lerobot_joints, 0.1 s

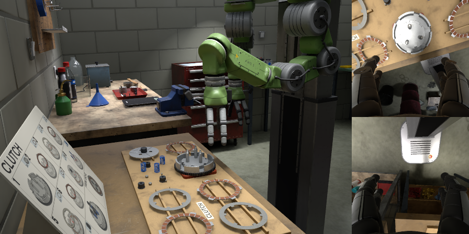R joints -48 -68 42 136 125 142 83, 151 -121 56, 0 0 -100, 0 100 0, 126, tips 18 -74 147, 18 74 147, -18 74 147, -18 -74 147. L joints 5 -30 94 53 70 -160 130, 450 231 136, 0 0 -100, -43 -90 0, 126, tips 18 74 147, 18 -74 147, -18 -74 147, -18 74 147. Torso joints 723. Base. Camera 890 1009 430, -36 -90 -26, -92 38 -4
{"right_j1.pos": -48.3, "right_j2.pos": -67.5, "right_j3.pos": 41.7, "right_j4.pos": 135.6, "right_j5.pos": 124.6, "right_j6.pos": 141.9, "right_j7.pos": 83.0, "right_grip.pos": 100, "right_thumb_x.pos": 18.4, "right_thumb_y.pos": -73.8, "right_thumb_z.pos": 146.7, "right_index_x.pos": 18.4, "right_index_y.pos": 73.6, "right_index_z.pos": 146.7, "right_middle_x.pos": -18.4, "right_middle_y.pos": 73.6, "right_middle_z.pos": 146.7, "right_ring_x.pos": -18.4, "right_ring_y.pos": -73.6, "right_ring_z.pos": 146.7, "left_j1.pos": 5.2, "left_j2.pos": -30.4, "left_j3.pos": 94.0, "left_j4.pos": 53.3, "left_j5.pos": 70.2, "left_j6.pos": -159.6, "left_j7.pos": 129.7, "left_grip.pos": 100, "left_thumb_x.pos": 18.4, "left_thumb_y.pos": 74.0, "left_thumb_z.pos": 146.6, "left_index_x.pos": 18.4, "left_index_y.pos": -74.1, "left_index_z.pos": 146.5, "left_middle_x.pos": -18.4, "left_middle_y.pos": -74.1, "left_middle_z.pos": 146.5, "left_ring_x.pos": -18.4, "left_ring_y.pos": 74.1, "left_ring_z.pos": 146.5, "t1.pos": 723.3, "forward.pos": 0.0, "left.pos": 0.0, "turn_left.pos": 0.0}

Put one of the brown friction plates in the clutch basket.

{"right_j1.pos": -49.0, "right_j2.pos": -67.6, "right_j3.pos": 41.0, "right_j4.pos": 136.3, "right_j5.pos": 124.8, "right_j6.pos": 141.5, "right_j7.pos": 83.9, "right_grip.pos": 100, "right_thumb_x.pos": 18.4, "right_thumb_y.pos": -73.8, "right_thumb_z.pos": 146.7, "right_index_x.pos": 18.4, "right_index_y.pos": 73.6, "right_index_z.pos": 146.7, "right_middle_x.pos": -18.4, "right_middle_y.pos": 73.6, "right_middle_z.pos": 146.7, "right_ring_x.pos": -18.4, "right_ring_y.pos": -73.6, "right_ring_z.pos": 146.7, "left_j1.pos": 5.2, "left_j2.pos": -31.3, "left_j3.pos": 94.6, "left_j4.pos": 53.8, "left_j5.pos": 70.2, "left_j6.pos": -159.7, "left_j7.pos": 129.9, "left_grip.pos": 100, "left_thumb_x.pos": 18.4, "left_thumb_y.pos": 74.0, "left_thumb_z.pos": 146.6, "left_index_x.pos": 18.4, "left_index_y.pos": -74.1, "left_index_z.pos": 146.5, "left_middle_x.pos": -18.4, "left_middle_y.pos": -74.1, "left_middle_z.pos": 146.5, "left_ring_x.pos": -18.4, "left_ring_y.pos": 74.1, "left_ring_z.pos": 146.5, "t1.pos": 723.3, "forward.pos": 39.6, "left.pos": 8.5, "turn_left.pos": 0.0}
